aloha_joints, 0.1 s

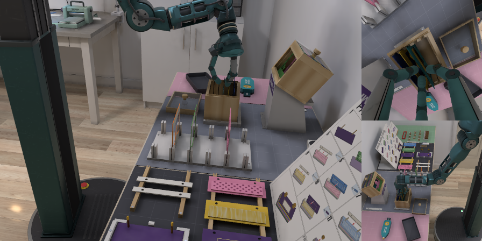R joints -4 23 82 -38 -92 -110, 527 -39 130, 0 0 -100, -32 95 0, 19, tips 0 -17 152, 17 10 153, -14 8 152. Torso joints 779. Base. Camera 331 -1049 535, 4 87 -49, 100 -3 3
[-0.065, 0.395, 1.427, -0.670, -1.606, -1.927, 0.13, 0.000, -0.017, 0.152, 0.017, 0.010, 0.153, -0.014, 0.008, 0.152, 0.779, 0.000, 0.000, 0.000]

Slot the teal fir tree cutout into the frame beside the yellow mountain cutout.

[-0.027, 0.403, 1.498, -0.663, -1.645, -2.004, 0.19, 0.000, -0.023, 0.153, 0.019, 0.010, 0.153, -0.020, 0.011, 0.153, 0.779, 0.000, 0.000, -0.001]
